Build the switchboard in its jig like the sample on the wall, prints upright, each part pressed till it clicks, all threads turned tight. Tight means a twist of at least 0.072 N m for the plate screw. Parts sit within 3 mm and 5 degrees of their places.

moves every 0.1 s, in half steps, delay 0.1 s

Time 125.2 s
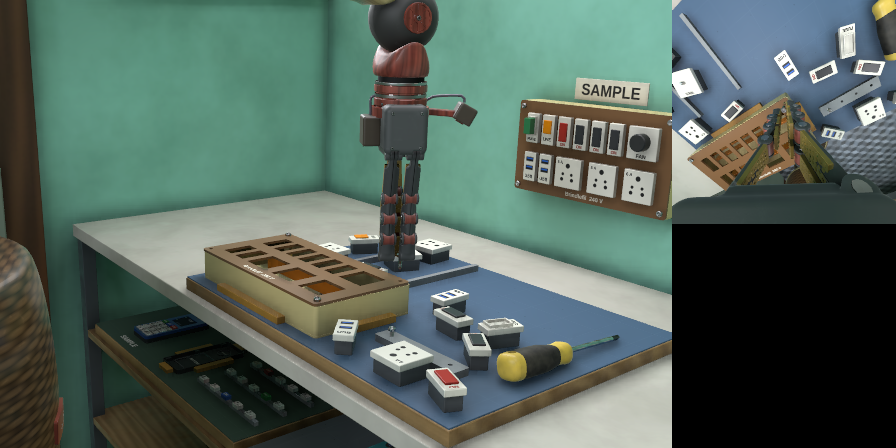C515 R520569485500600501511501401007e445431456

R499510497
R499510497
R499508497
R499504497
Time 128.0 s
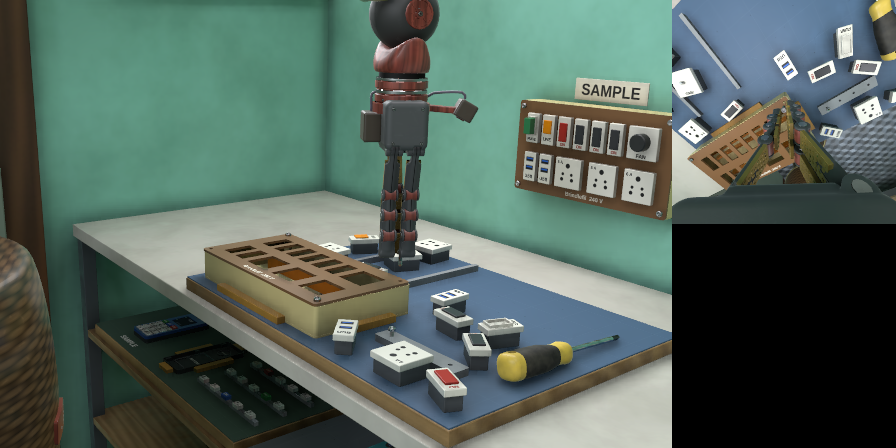C515 R520567485500600499511499401007e444430456

R500504496
R500508496
R502508497
R500508496
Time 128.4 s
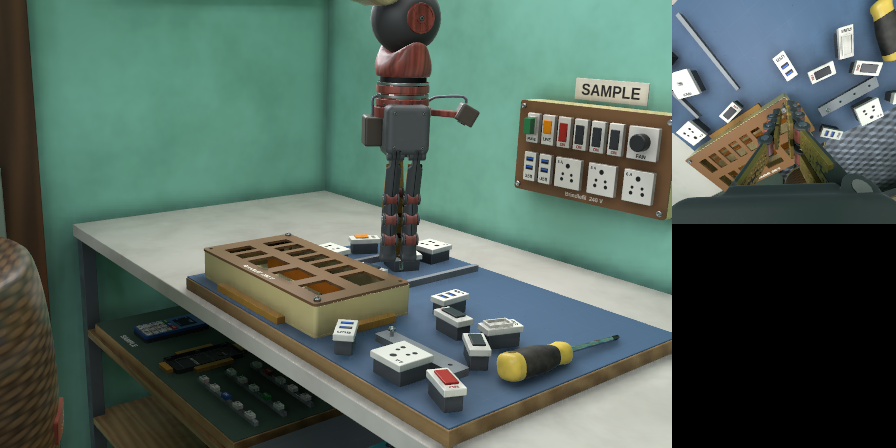C515 R520569485499600499511499401007e445431456

R499508497
R498508496
R498508499
R498506499
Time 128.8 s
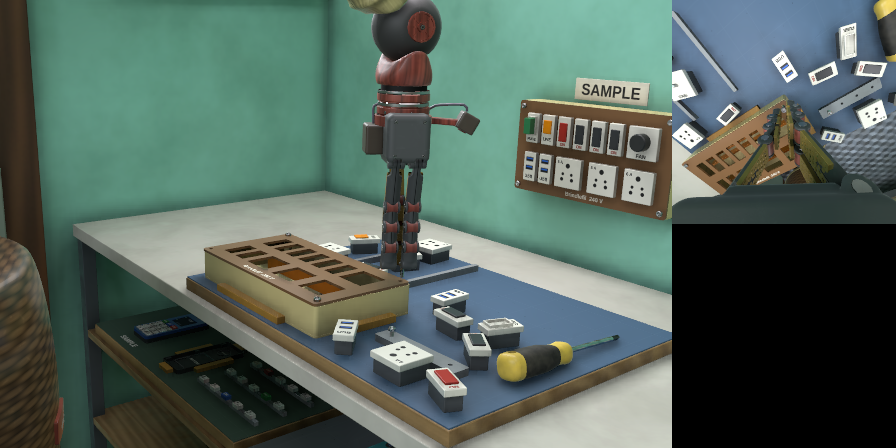C515 R520571485500600499511499401007e446432457

R498504499
R499502497
R498502496
R498504496
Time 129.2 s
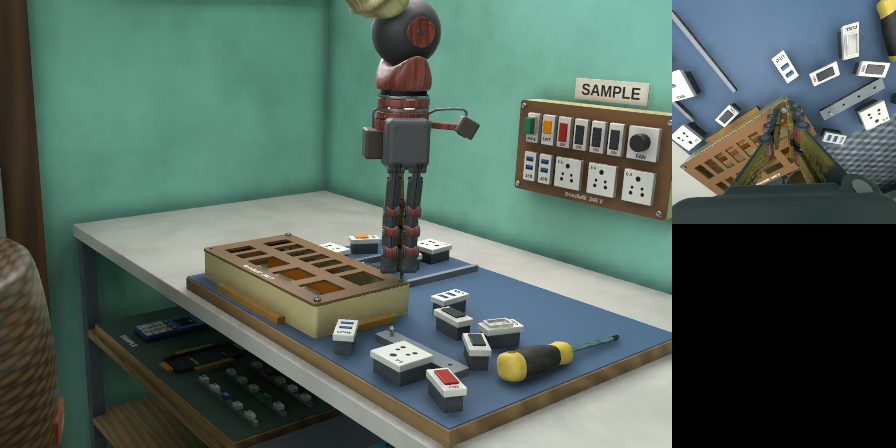C515 R521572485500600499511499401007e447433457

R498506496
R499498497500500500500
hold
hold
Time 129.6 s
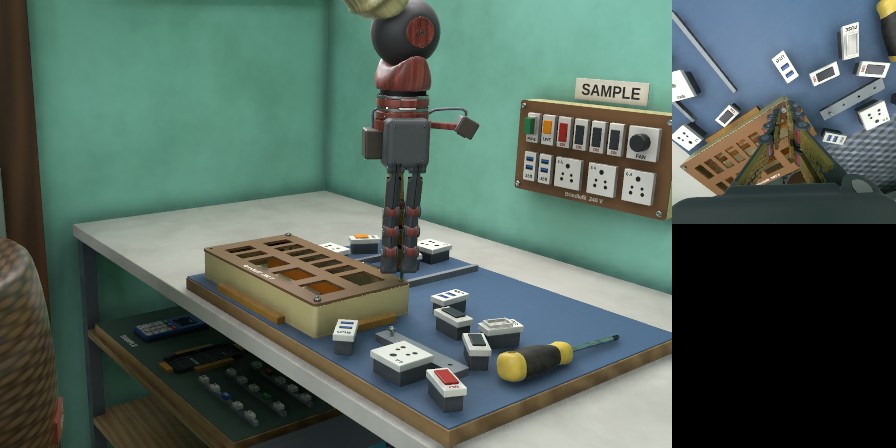C515 R521572485500600499511499401007e447433457

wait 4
R497500498
hold
R497502498
hold
hold
R497504498
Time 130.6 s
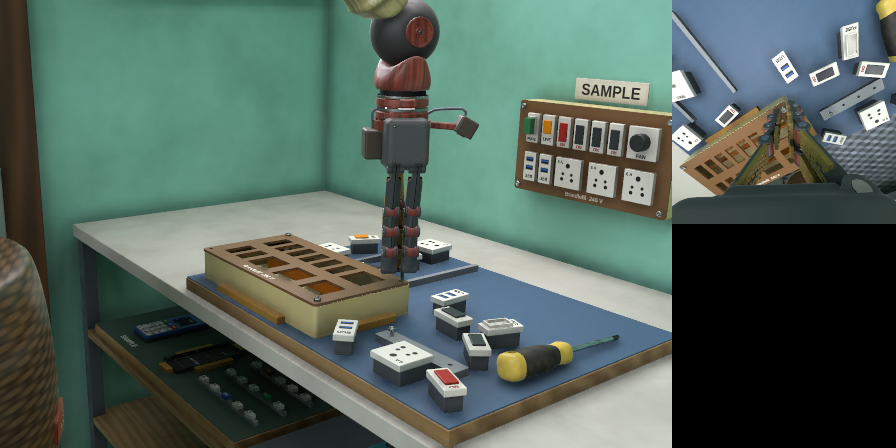C515 R521572485500600499511499401007e446432457

hold
R498504499
R499502497
hold
R498504496
R496502495
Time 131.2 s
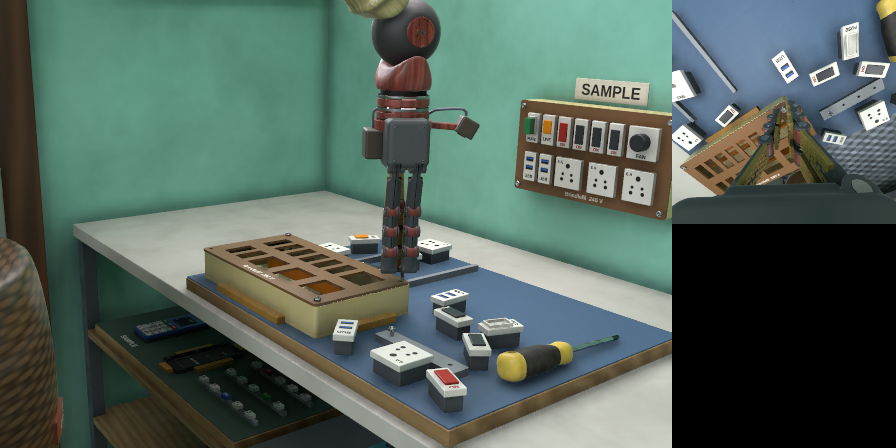C515 R521572485500600499511499401007e447433457

hold
R495502497
hold
R494504498
hold
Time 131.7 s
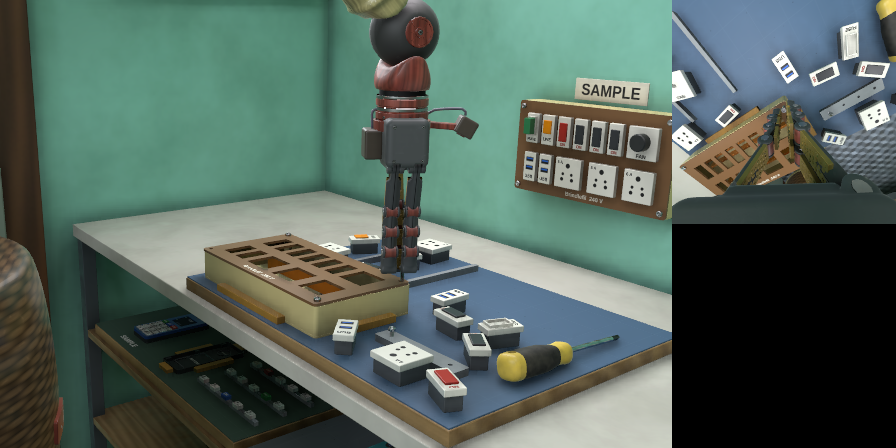C515 R520572485500600499511499401007e446432457

R494502501
hold
R497504501
R502498497
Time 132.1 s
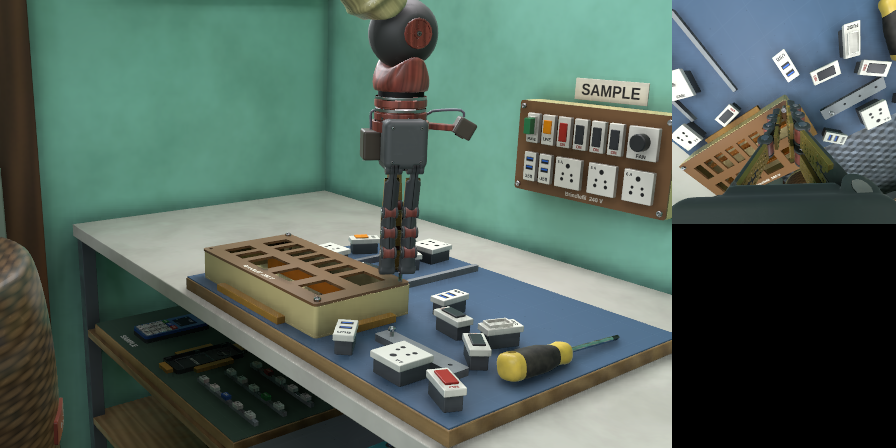C515 R520573485500600499511499401007e447433457

R500500496
hold
R498500496
R497500498
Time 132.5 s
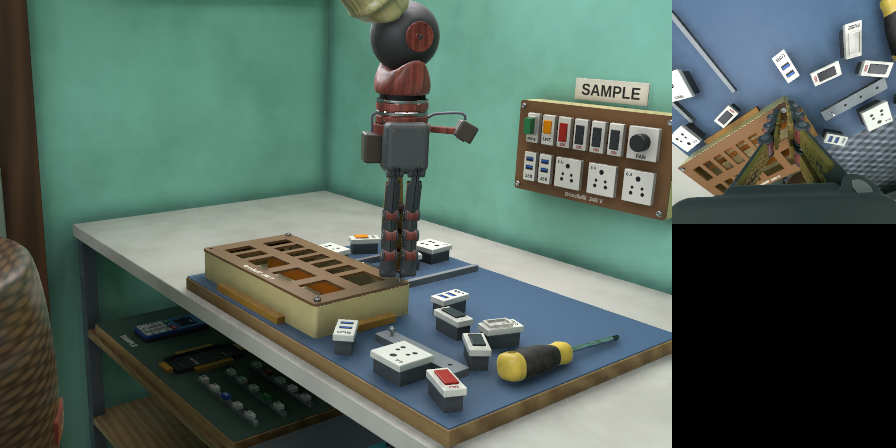C515 R520574485500600499511499401007e447433457

R497502498
R498504499
R499504497
R499504497
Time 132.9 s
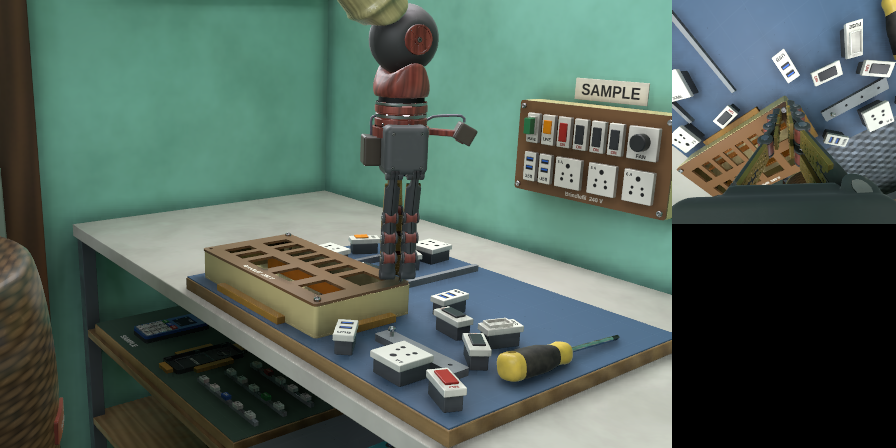C515 R520575485500600499511499401007e448434458

R497504498
R498504499
R498506499
R497508498
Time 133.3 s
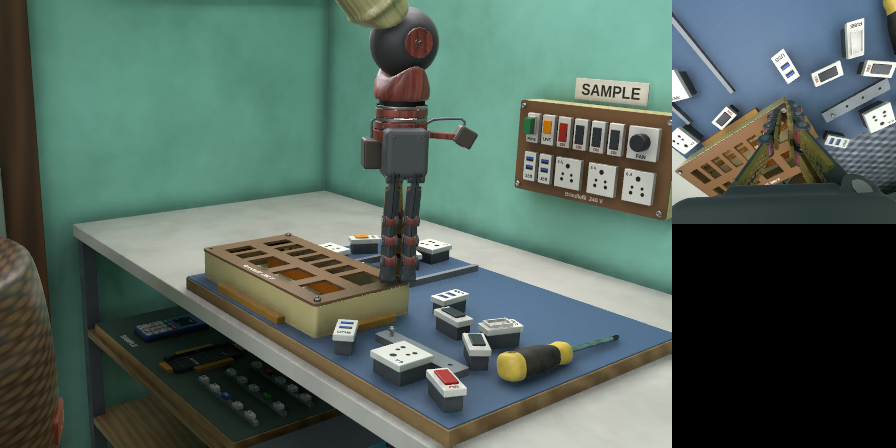C515 R520575485500600499511499401007e448434458

R498506496499500502500
hold
R498504496
hold
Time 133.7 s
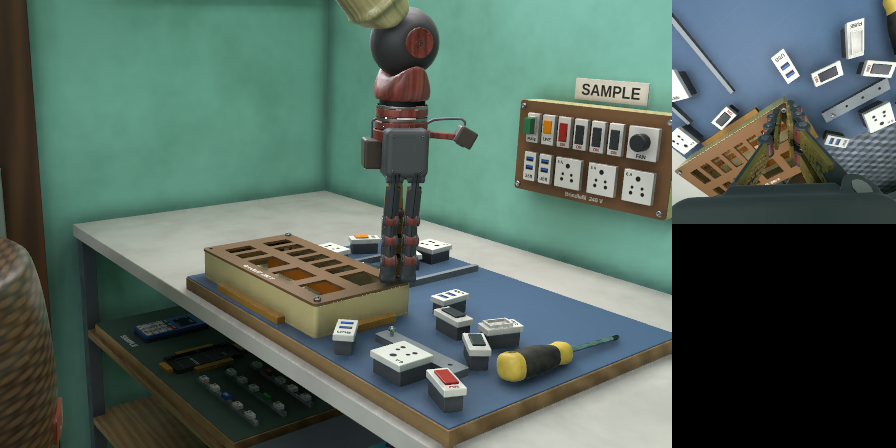C515 R520575485500600499511499401007e448434458

hold
R499496497500500500500
hold
hold
hold
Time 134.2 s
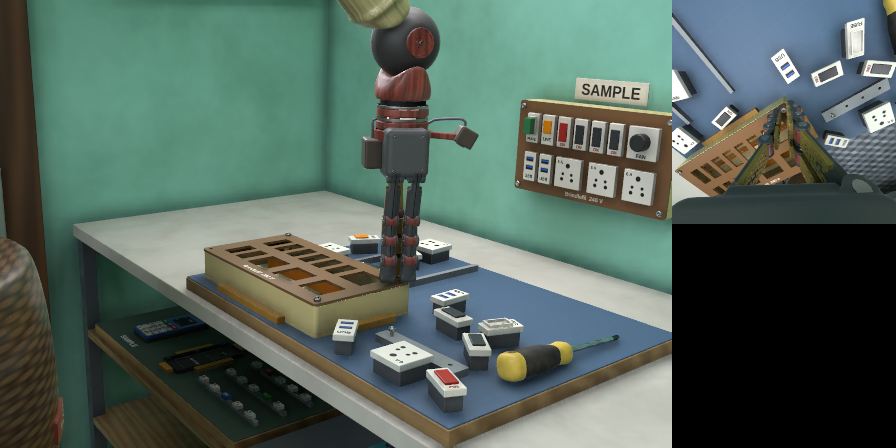C515 R520575485499600499511499401007e448434458

hold
R500496500501550498500
R499496502504598498500
R500496504504624498500
R502496504503626499500
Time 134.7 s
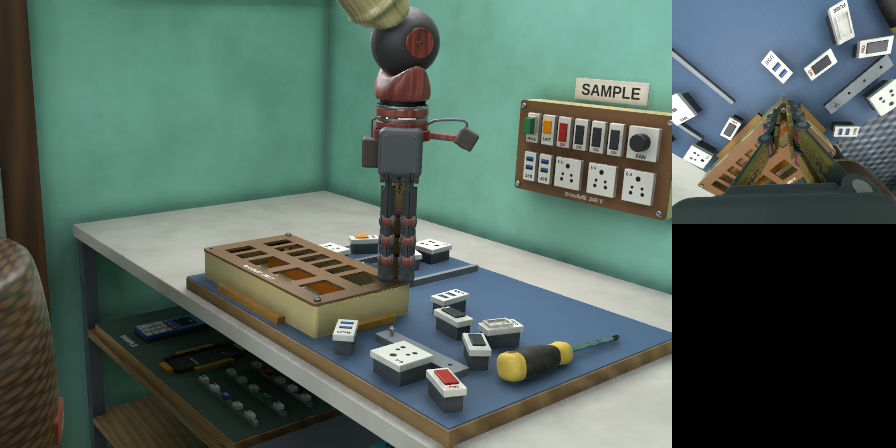C515 R520575486500600500479500402007e448434458

R504496505502628501500
R505496503502628501500
R506498502502628501500
R506498499502626501500
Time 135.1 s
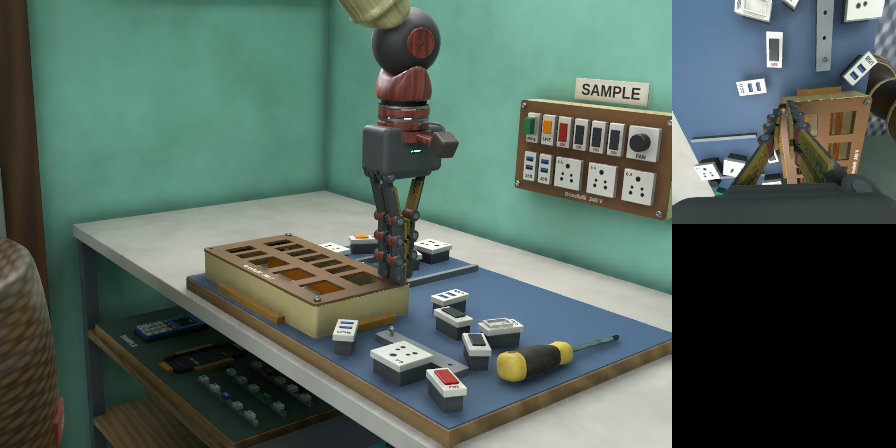C515 R521575487500600500411500454007e448434458

R507498497503626499500
R505498496503626499500
R506498494503628499500
R504498493502628501500
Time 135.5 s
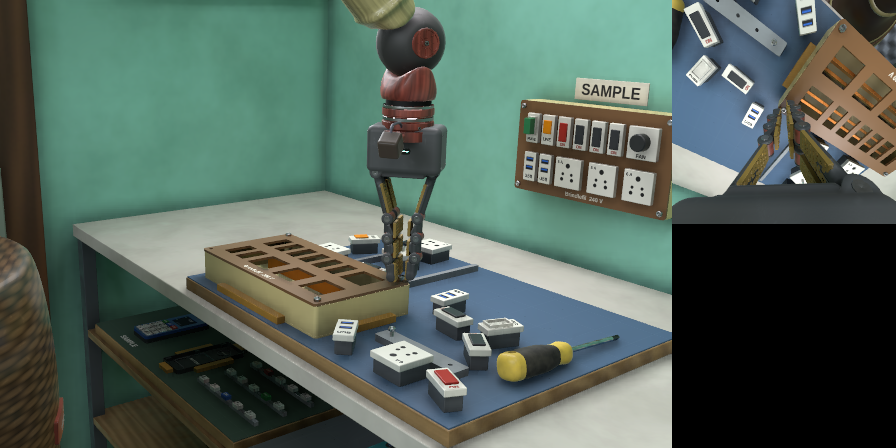C515 R523575487500600500413500549007e449435458

R503498492502628501500
R501498491503626499500
R501498491503626499500
R499498490502626501500
